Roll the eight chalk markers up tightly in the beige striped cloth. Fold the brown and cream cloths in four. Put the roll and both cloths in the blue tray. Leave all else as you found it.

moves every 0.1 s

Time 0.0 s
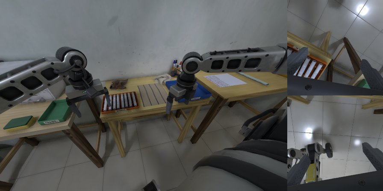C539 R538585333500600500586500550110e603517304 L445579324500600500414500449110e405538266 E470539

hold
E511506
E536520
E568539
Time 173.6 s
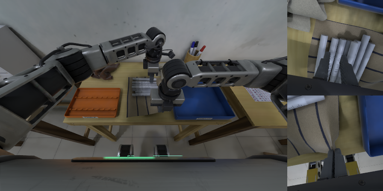C556 R519598296498600500600502500002e592545297 L509599345500600500498500400022e447545307 E500556

L482504516
L482506515
L483509513
L484510512
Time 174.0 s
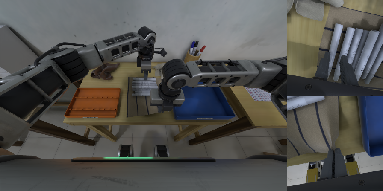C556 R519598296498600500600502500002e592545297 L501601351500600500498500400022e444545307 E500556

L490507507
hold
hold
hold
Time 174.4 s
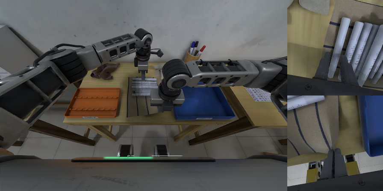C556 R519598296498600500600502500002e592545297 L499603353500600500498500400022e443546307 E500556

hold
hold
hold
hold
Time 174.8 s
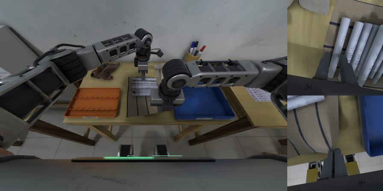C556 R519598296498600500600502500002e592545297 L499603353500600500498500400022e443546307 E500556

hold
hold
hold
hold
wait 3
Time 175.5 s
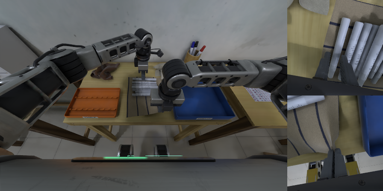C556 R519598296498600500600502500002e592545297 L499603353500600500498500400022e443546307 E500556

hold
hold
hold
hold
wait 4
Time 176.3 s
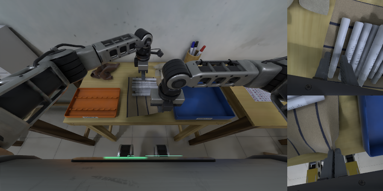C556 R519598296498600500600502500002e592545297 L499603353500600500498500400022e443546307 E500556

hold
hold
hold
hold
hold
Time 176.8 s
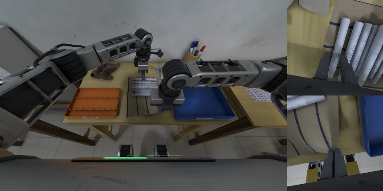C556 R519598296498600500600502500002e592545297 L499603353500600500498500400022e443546307 E500556

hold
hold
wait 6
L500505501
L500509501
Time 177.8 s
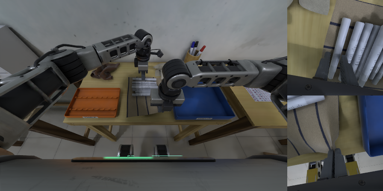C556 R519598296498600500600502500002e592545297 L499604353500600500498500400022e443546307 E500556

L500510500
L500508500
L500506500
L500504500
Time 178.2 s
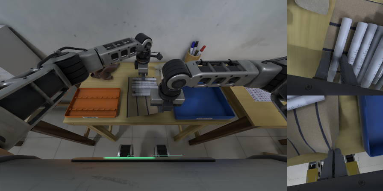C556 R519598296498600500600502500002e592545297 L499607353500600500498500400022e444547306 E500556

L500502500
hold
hold
hold
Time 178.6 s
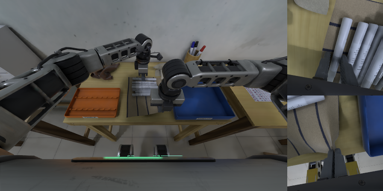C556 R519598296498600500600502500002e592545297 L499608353500600500498500400022e444548306 E500556

hold
hold
hold
hold
L500500500500500500493
